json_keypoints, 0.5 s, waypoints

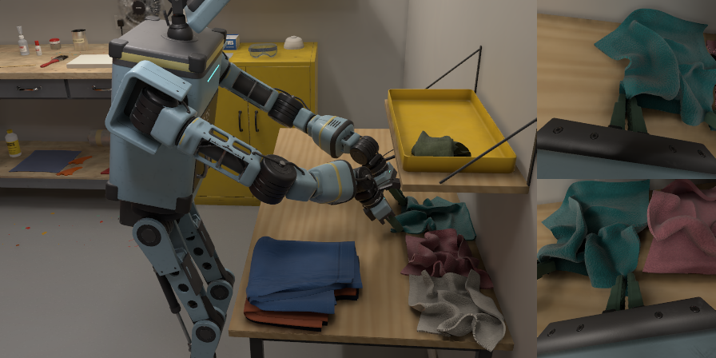R 645 -60 819, 61 12 -78, 20 -98 0, 7. L 675 100 818, 61 -14 -78, -21 -98 0, 6. Base. Camera 452 -1548 1717, -11 89 -45, 99 11 -4
{"right": {"points": [572.3, -75.1, 912.7, 642.5, -47.0, 818.5, 647.9, -73.1, 818.5]}, "left": {"points": [602.3, 116.2, 912.3, 672.2, 87.2, 818.3, 677.8, 112.6, 818.2]}, "base": [0.0, 0.0, 0.000]}

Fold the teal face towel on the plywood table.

{"right": {"points": [563.8, -74.4, 934.0, 634.5, -49.6, 839.7, 638.6, -69.2, 839.7]}, "left": {"points": [587.9, 122.1, 934.7, 657.2, 93.0, 840.2, 663.0, 119.5, 840.2]}, "base": [0.1, 0.0, 0.000]}
